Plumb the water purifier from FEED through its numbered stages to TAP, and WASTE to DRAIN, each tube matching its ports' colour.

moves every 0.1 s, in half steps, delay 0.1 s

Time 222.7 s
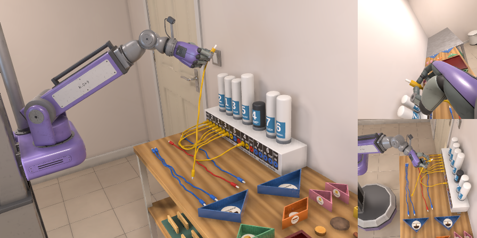C521 R523565552586534539536515408000t518536606i519556603m507532569r492528563l483531556e446558559

Rt501514490i503486491
Rr499500499l500500501
Ri503486490m500501501r499500500
hold
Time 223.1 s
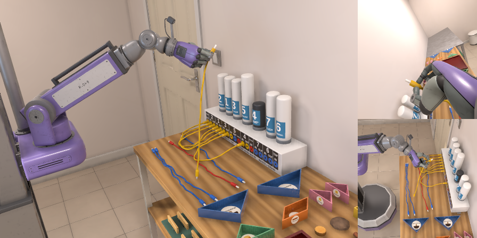C521 R523565552586534539536515408000t517535606i519556603m507532569r492528562l483531555e446558559

hold
hold
hold
hold
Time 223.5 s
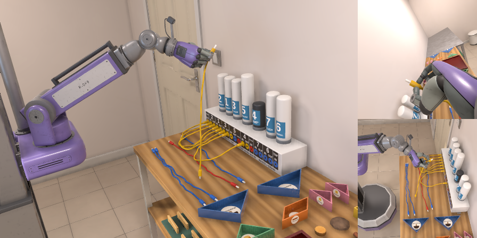C521 R523565552586534539536515408000t517535606i519556603m507532569r492528563l483531555e446558559

hold
hold
hold
hold
